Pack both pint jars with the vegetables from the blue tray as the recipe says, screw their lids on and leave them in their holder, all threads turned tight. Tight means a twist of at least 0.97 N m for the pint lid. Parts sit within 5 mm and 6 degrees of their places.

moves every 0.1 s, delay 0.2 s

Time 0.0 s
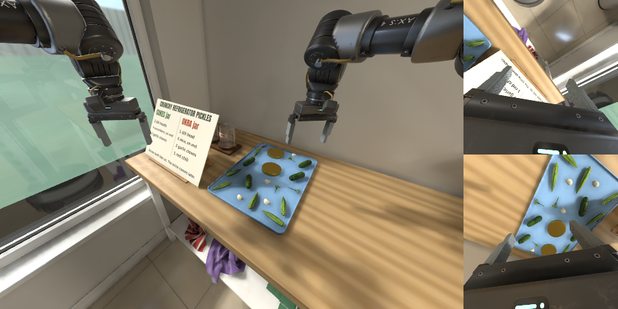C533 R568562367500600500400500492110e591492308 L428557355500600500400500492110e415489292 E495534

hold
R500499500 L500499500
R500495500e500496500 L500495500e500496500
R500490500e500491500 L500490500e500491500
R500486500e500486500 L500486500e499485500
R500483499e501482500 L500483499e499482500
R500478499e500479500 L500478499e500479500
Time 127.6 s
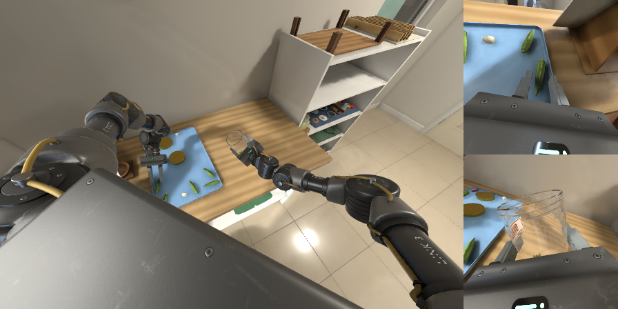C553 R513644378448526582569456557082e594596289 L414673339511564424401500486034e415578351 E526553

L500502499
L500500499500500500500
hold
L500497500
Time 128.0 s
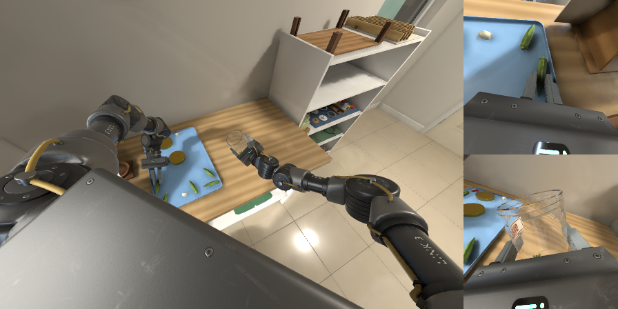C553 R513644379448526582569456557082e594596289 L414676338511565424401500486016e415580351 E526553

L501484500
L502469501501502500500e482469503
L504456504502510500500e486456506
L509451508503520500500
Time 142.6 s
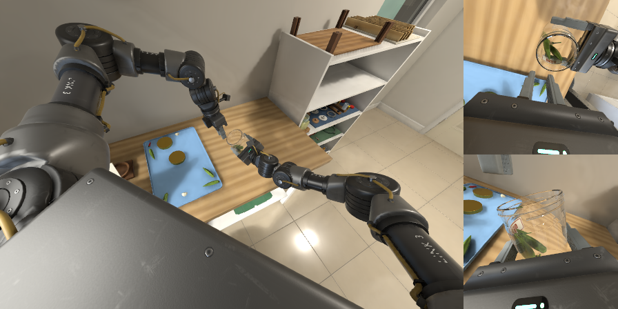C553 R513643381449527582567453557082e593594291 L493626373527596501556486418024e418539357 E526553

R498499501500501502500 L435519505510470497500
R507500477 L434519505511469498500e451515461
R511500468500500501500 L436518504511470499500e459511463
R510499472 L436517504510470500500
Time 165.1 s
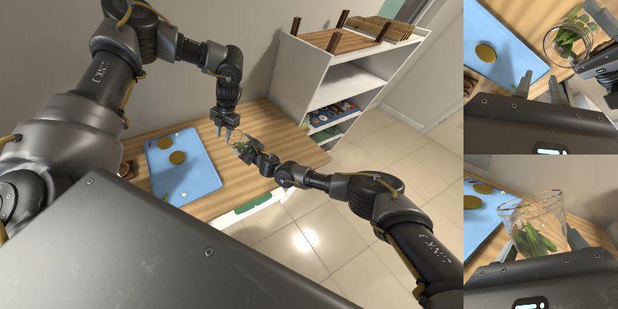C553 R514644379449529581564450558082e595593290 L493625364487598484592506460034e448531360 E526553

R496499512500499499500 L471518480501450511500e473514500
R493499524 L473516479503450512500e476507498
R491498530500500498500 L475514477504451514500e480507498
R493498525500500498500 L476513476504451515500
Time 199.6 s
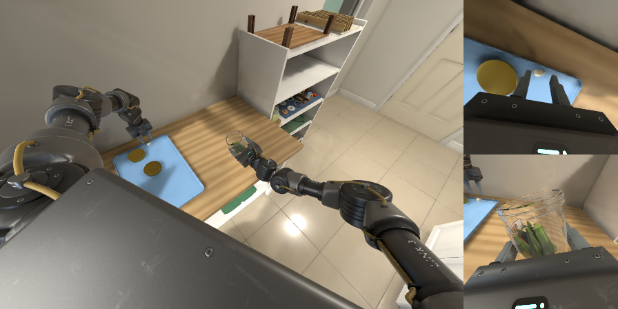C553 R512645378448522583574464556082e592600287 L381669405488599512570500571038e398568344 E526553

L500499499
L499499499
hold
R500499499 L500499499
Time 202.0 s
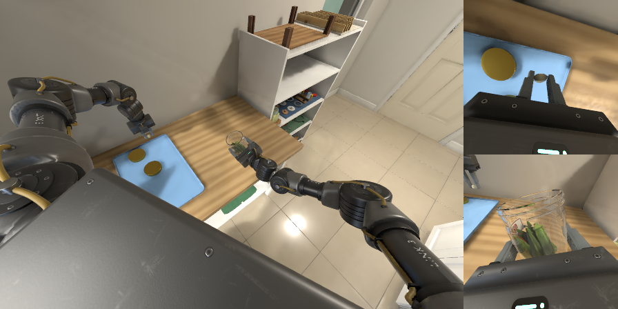C553 R512645378448521583574464556082e592600287 L397655401491598519584497554026e386557337 E526553

L566477482503524497500
L566477482503524497500
L566476483503524497500
L567476483502525497500
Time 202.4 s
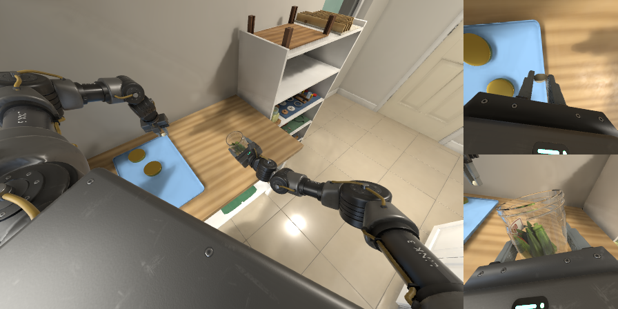C553 R512645378448521583574464556082e592600287 L423645394502597525597492523026e384553336 E526553

L566477482502525497500e515492514
L566477482502524496500e519490516
L566477483501524496500
L566476483501524496500
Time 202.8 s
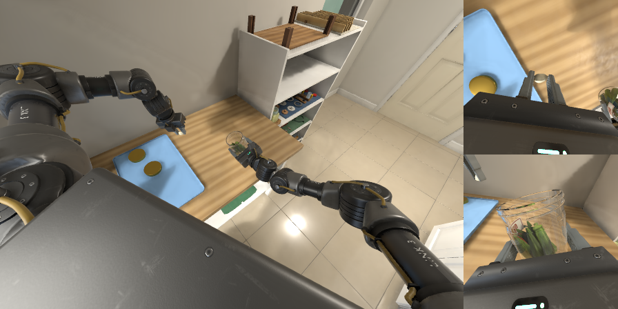C553 R512645378448521583574464556082e592600287 L447637388513596526599488493026e388551339 E526553

L565476483501524496500
L564477482501524495500
L564477483500524495500e534488519
L564477483500524496500
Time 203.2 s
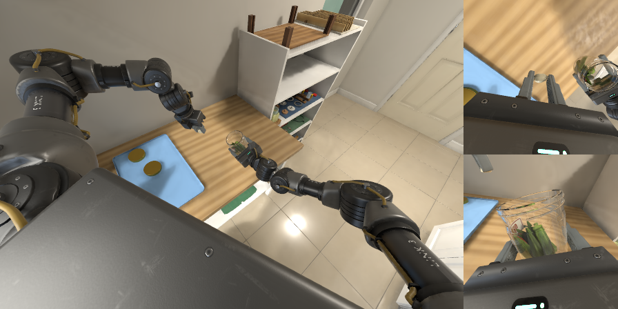C553 R512645378448521583574464556082e592600287 L474626381526594521590484460026e398547347 E526553

L561481484500522496500
L554488486500519496500
L539503492500512498500
L522514498500505499500
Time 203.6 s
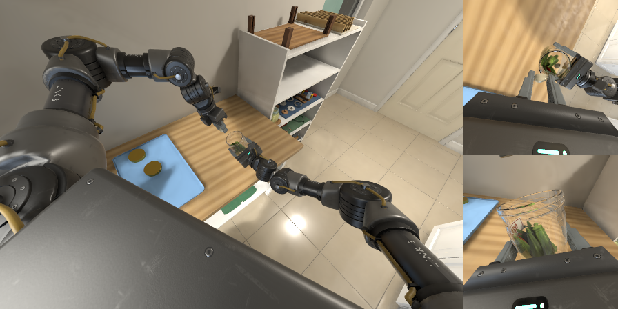C553 R512645378448521583574464556082e592600287 L499619374537592510571479433026e413543355 E526553

L508513500
L501506500
hold
L500499499500500500500
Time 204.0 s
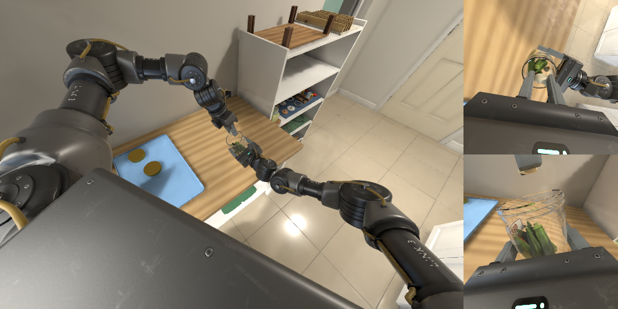C553 R512645378448522583574464556082e592600287 L508622373539592507565478428026e422546358 E526553

hold
hold
hold
L503512501499498500500
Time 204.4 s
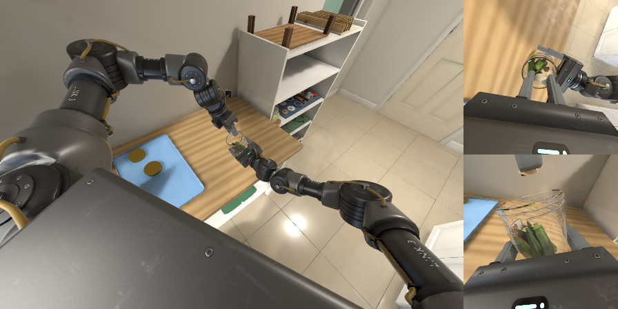C553 R512645378448521583574464556082e592600287 L508622373539592507565478428026e422546358 E526553

L507523502499497500500
L510526501499497500500
L510521501500499499510e510510503
L506512501500500500509
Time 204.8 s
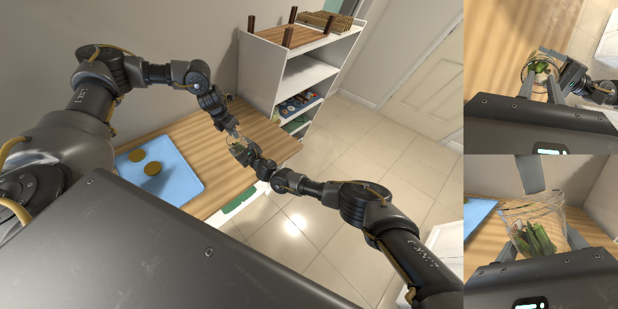C553 R512645378448522583574464556082e592600287 L510628374539592507567477430026e424549359 E526553

L501504500500500500500
hold
hold
hold
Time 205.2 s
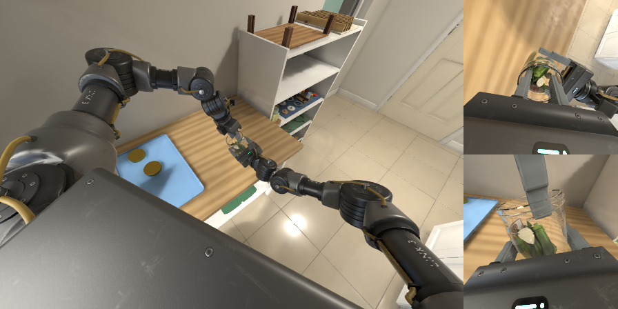C553 R512645378448521583574464556082e592600287 L511633374539592507568477430035e427551359 E526553

hold
R501499500 L494487499500499500500
R502499499 L483475499500497500500
L465476505500493501500
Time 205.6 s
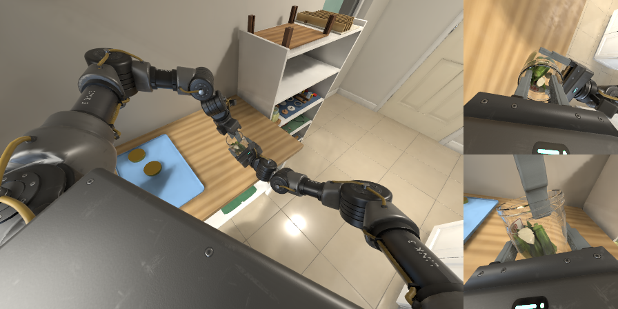C553 R512645378448521583574464556082e592600287 L511632374539592507568477430035e427551359 E526553

R499499499500500501500 L450487511500489502500
R494499499499501508500 L440497517500486503500
R490500499498503515500 L435504520499484504540
R488501498497503520500 L434506521499483504540e462499480
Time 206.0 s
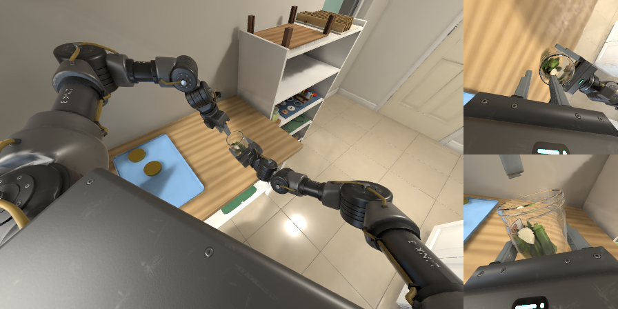C553 R512645378447521583575465556082e592600287 L496625377536592512576478438035e415547356 E526553

R488500497497503522500 L435506520499483504540e463499479
R490499497497502519500 L436505519499483503540e468500479
R492499497498502515500 L435505519499483503540
R496499499499501508500 L434506519499483504531
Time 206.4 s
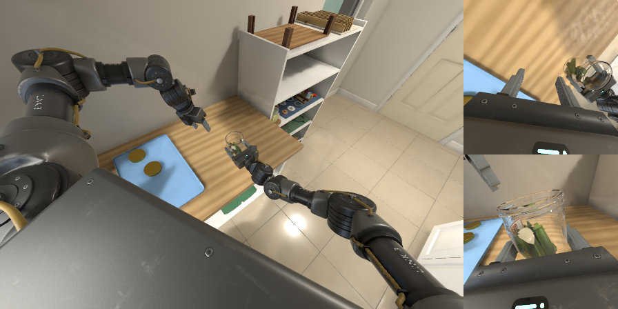C553 R507646377446510584583491554082e586608283 L469627386528594518589481459071e399547347 E526553

L433508518498482504500
L434510514497481504500
L435513508496480504500
L435517501495478504500
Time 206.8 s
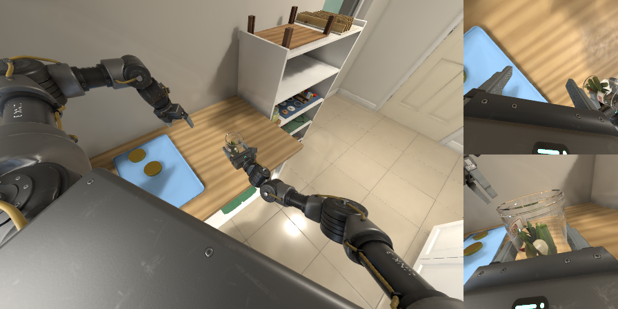C553 R506646377447505584585500553082e583612280 L442630394519596521597485483109e387548339 E526553

L436521495495477504500
L437524490494476504500
R500499500500500501500 L437527486493475503500
L439527484493475502500
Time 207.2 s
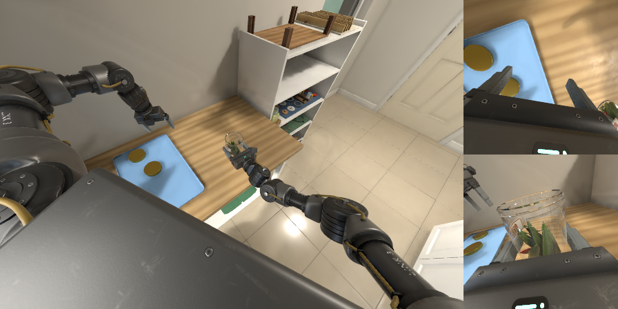C553 R505646377447506584585500553082e582612280 L415638394508598518598490515109e380551332 E526553

L441527483493475501500
L440528484492476501500
R500499499 L443530484492477500500
L454532487494481500500
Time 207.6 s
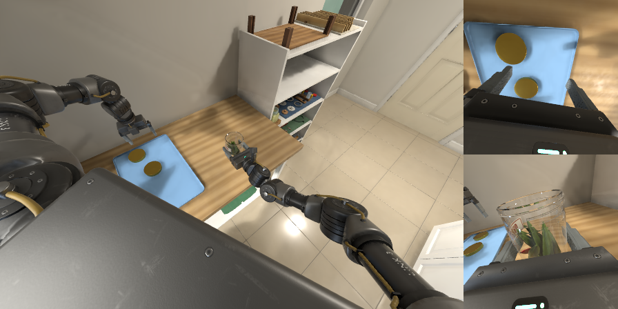C553 R505646377447505584585501553082e582612280 L386651387500600507585496553109e377555328 E526553

L466534491496486500500e511512510
L482532495498493500500
L494527499
L500516499
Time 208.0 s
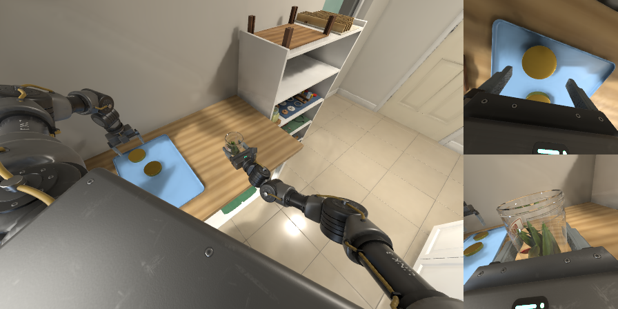C553 R505646377447505584585500553082e583612280 L372663383501600500572500569109e379559330 E526553

hold
hold
hold
hold
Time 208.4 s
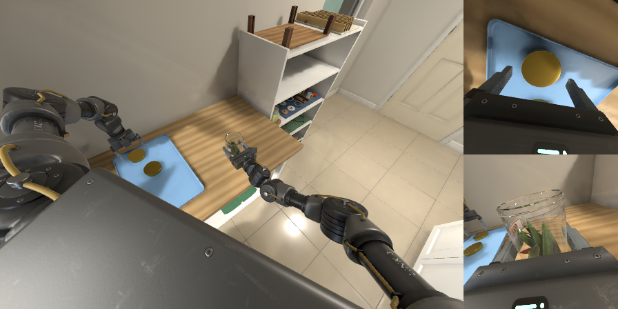C553 R505646377447505584585501553082e582612280 L371669382500600500572500570109e382562333 E526553

hold
L501499501
hold
hold
hold
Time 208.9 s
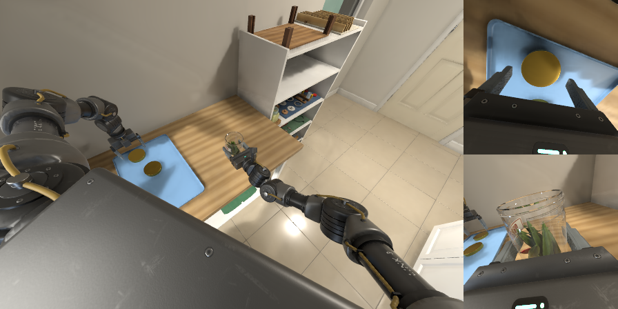C553 R505646377447505584585501553082e582612280 L371669383500600500572500570109e382562333 E526553

L500511500500503500500
L500522500500506501500
R500499500 L501525499500506501500
L500519500500502500466
L500510499
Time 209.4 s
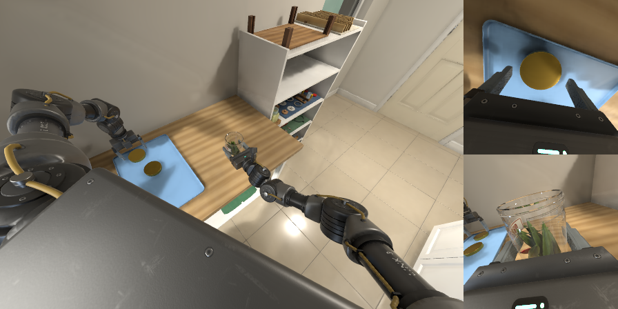C553 R505646377447505584585501553082e582612281 L371673383500600500574500567109e384565335 E526553

hold
L500499499
hold
hold
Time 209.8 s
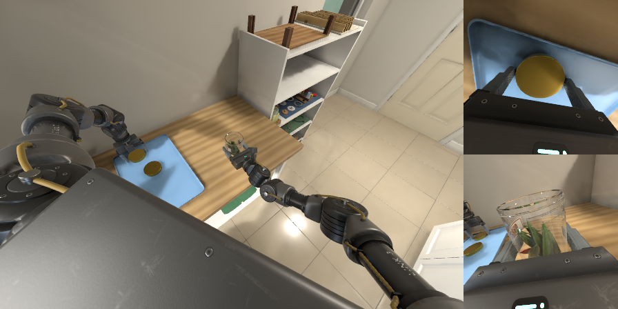C553 R505646377447505584585501553082e582612280 L372679383500600500576500565093e387569335 E526553

L500497500
L501482500
L503466500500499500500
L513453501500494500500
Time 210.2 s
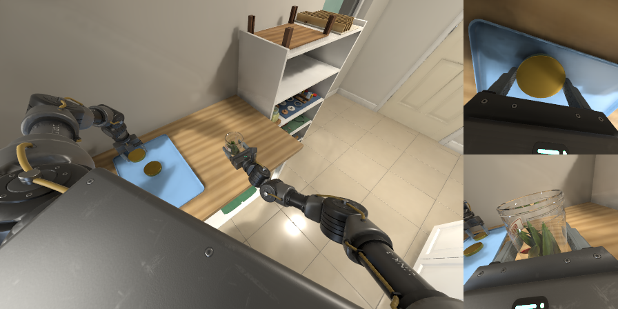C553 R505646377447505584585501553082e582612280 L371678383500600500576500565090e386569335 E526553

L525449504500487500500
L540453508500478500500
L553460512499471500500
L560465513499468500500
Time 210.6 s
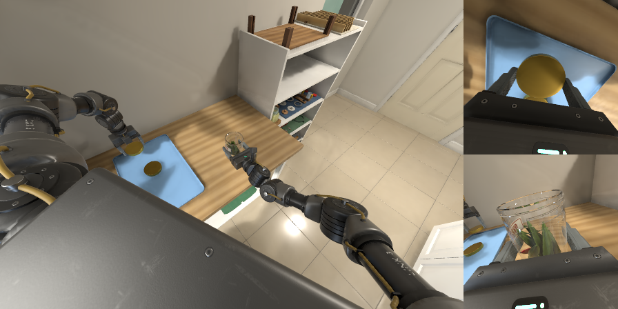C553 R505645377447505584585500553082e582612281 L378659385500600501567500575090e380557331 E526553

L564467514499466499500
L563467513500466500500e521488522
L563467513500466500500e526483525
L563468512500466500500e531477525
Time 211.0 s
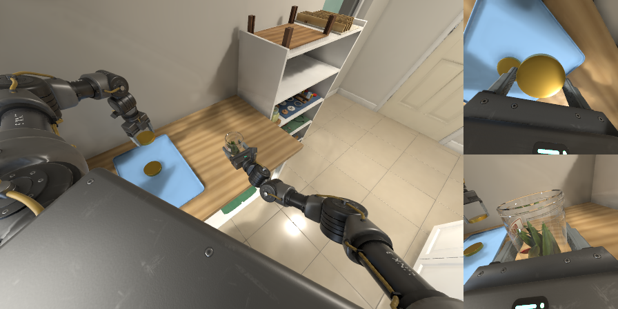C553 R505646377447505584585501553082e582612280 L399646389500600500532500595090e383554335 E526553

L563470509500466499500e534473524
L565472505500466499500e537469523
L566475499500467500500e538473521
L568479492500468500500e539477519
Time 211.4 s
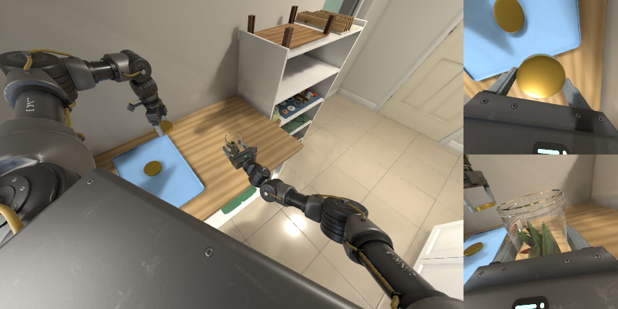C553 R505645377447505584585501553082e583612280 L425633394500600501484499599090e395545345 E526553

L567485485500469499500e536486516
L567488481500470499500e537486514
L567490477499472499500e541488514
L567491476499472499500e545488513
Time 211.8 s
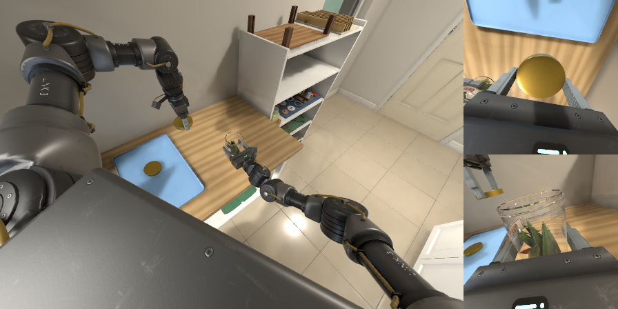C553 R505645377447505584585501553082e582612280 L455624391499600501438499579090e414534354 E526553

L567492476500472499500e548488511
L567492476500472500500e551490509
L566492476500473499500e551495507
L558495478500476499500
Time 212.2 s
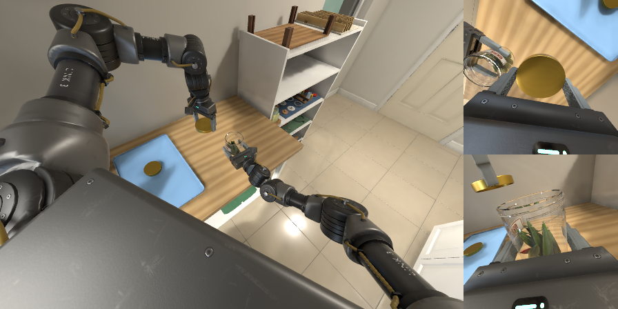C553 R505645377447505584585501553082e582612280 L479621383499600500415499553090e428531358 E526553

L549499482500480499500e538514505
L534507487500485500500e526530506
L518517493500491500500e516533505
L505519498e505523503
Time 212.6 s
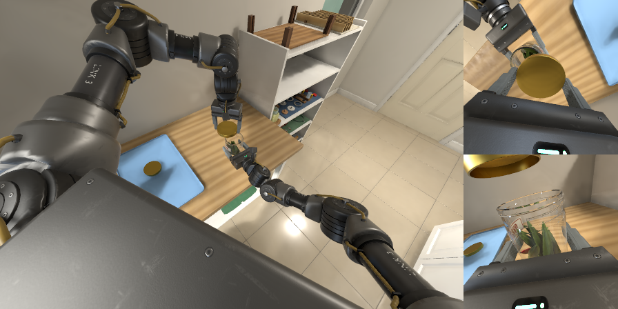C553 R505645377447505584585501553082e582612281 L503619374500600500402500521090e447531360 E526553

L501511499e501511501
hold
hold
hold
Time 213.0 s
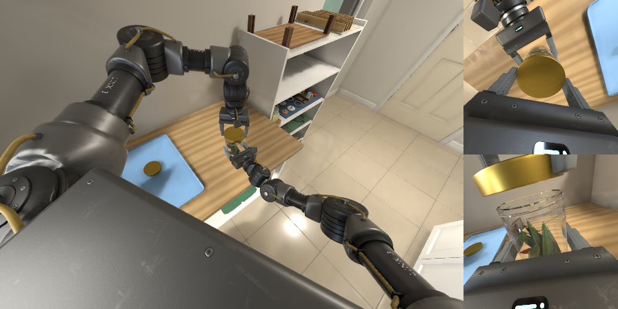C553 R505645377447505584585501553082e583612280 L508625372499600500401499514090e452541361 E526553

L500500500
hold
L500501500
L500503499
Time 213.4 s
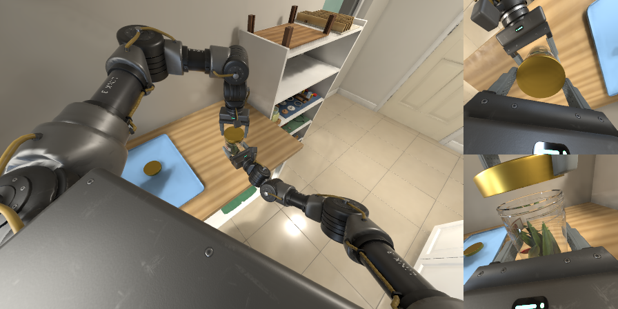C553 R505645377447505584585501553082e583612281 L508625372500600500401499514090e452540362 E526553

L500505499
L500506499e501499500
L500506500
L500505500500500499500
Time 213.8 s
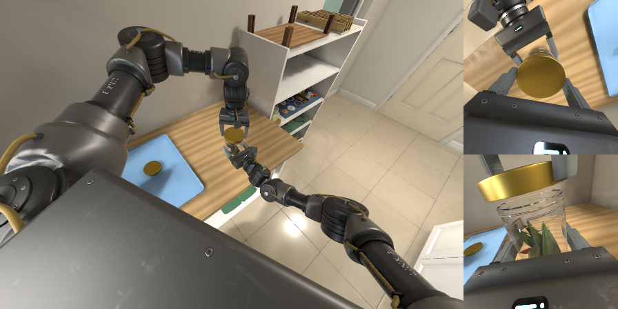C553 R505645377447505584585501553082e583612281 L508626372499600500401499514090e452541362 E526553

L500505499
L500505500
L500506500e501499500
L500506499e501499500
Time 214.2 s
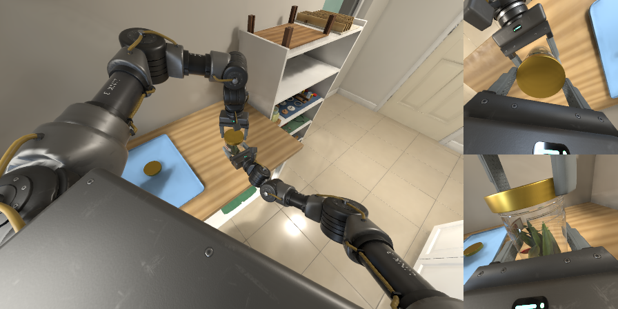C553 R505645377447505584585501553082e582612280 L508629372500600500401500514090e452542362 E526553

L500505499e501502500
L499505499
R500498500 L499499500
hold
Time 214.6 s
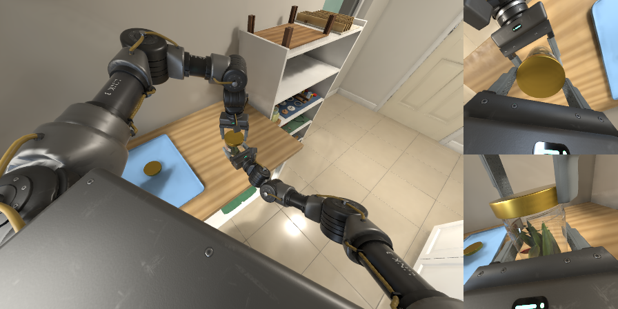C553 R505646377447505584585500553082e582612280 L509631372501600500401501514090e452542362 E526553

L500499499
hold
R501500499500500500500
R500500499
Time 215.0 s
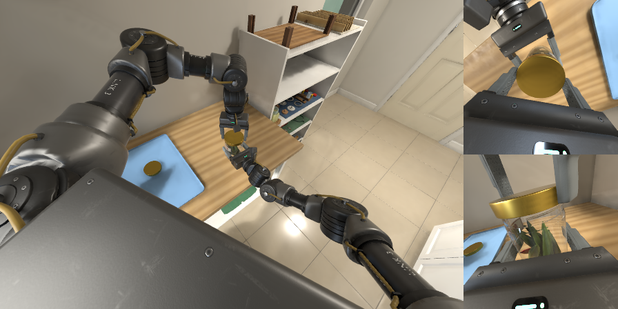C553 R505645377447505584585500553082e582612280 L509630372501600500401501514090e452542362 E526553

hold
L499501499500501500500e500497500
L499501499500503500500e503493499
L499500499500506501500e504491499
L500500499500515501500
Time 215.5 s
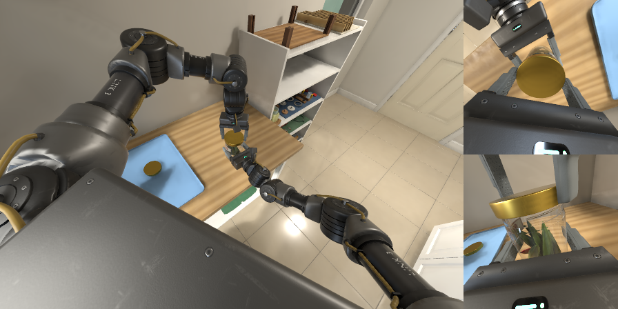C553 R505646377447505584585500553082e582612280 L509631372501600500401501514090e452542362 E526553

L500500500500535500500
L500501500500552500500e503491499
L499500500500559500500
L499500499500561501500
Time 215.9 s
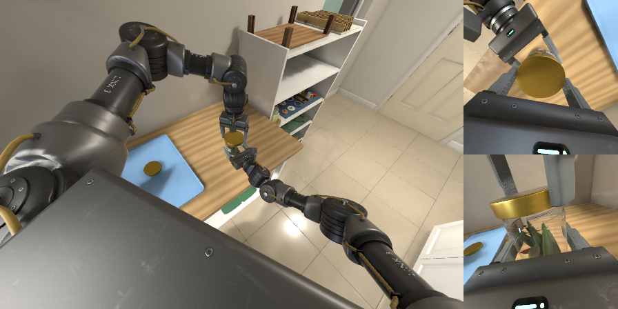C553 R505646377447505584585500553082e582612280 L508631372501600500408501539090e453539362 E526553

L500501499500562501500
L500501499500561500500
L500501500500561500500
L500500500500562500500e507487497
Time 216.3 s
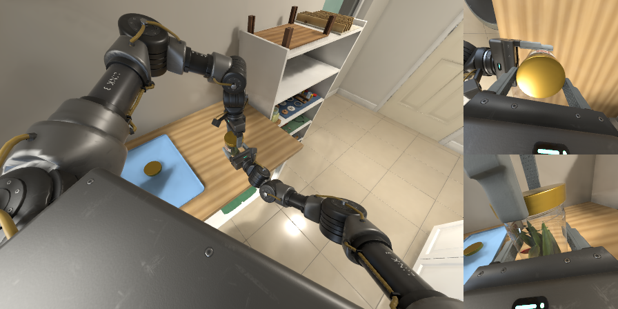C553 R505646377447505584585501553082e582613280 L509631372501600499469501595090e454536361 E526553

L500500500500561500500
L500500499500561500500
L500500499501561500500e505497499
L499500499501561500500e501501500
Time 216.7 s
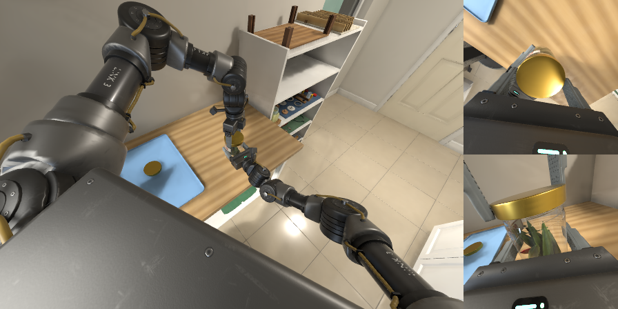C553 R505646377447506584585501553082e582612280 L509631372500600498553501585090e456531360 E526553

L499501500500562500500e500504501
L499501500500562500500
L499500500500562500500e504497499
L500500499501561501500e502502500
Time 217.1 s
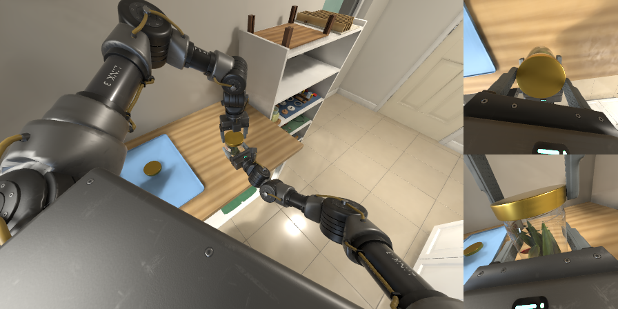C553 R505646377447505584585501553082e582612280 L509631372500600499600500504090e457530360 E526553

L500500499501561501500
L500501500500561500500e499504501
L499501500500561500500
L499501500500562500500e501500500
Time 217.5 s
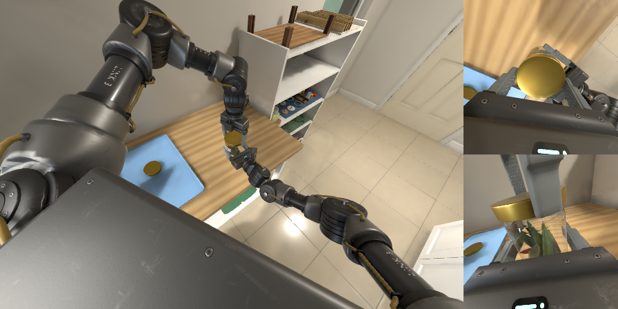C553 R505646377447505584585500553082e582612280 L509631372499600500575500433090e457530360 E526553

L499500500500561500500
R500498499500497500500 L500500499500561500500e500501500
R499498498500489500500 L500500499501562500500
R498499497500482500500 L500501500501561500500e502497499
